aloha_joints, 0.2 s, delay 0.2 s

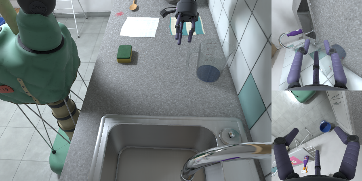R joints -30 34 2 95 -20 61 41, 493 40 280, 0 0 -100, 0 100 0, 102. L joints 115 34 10 78 51 89 -43, -13 675 151, 84 -14 -53, -55 -24 -80, 45. Torso joints 351. Camera 634 577 618, -63 -11 -77, -8 99 -8
[2.015, 0.594, 0.168, 1.364, 0.889, 1.554, -0.749, 0.44, -0.522, 0.601, 0.028, 1.651, -0.345, 1.068, 0.721, 1.00, 0.351]

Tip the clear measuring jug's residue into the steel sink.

[2.033, 0.722, 0.198, 1.326, 1.089, 1.525, -0.585, 0.44, -0.521, 0.601, 0.029, 1.651, -0.345, 1.068, 0.721, 1.00, 0.351]
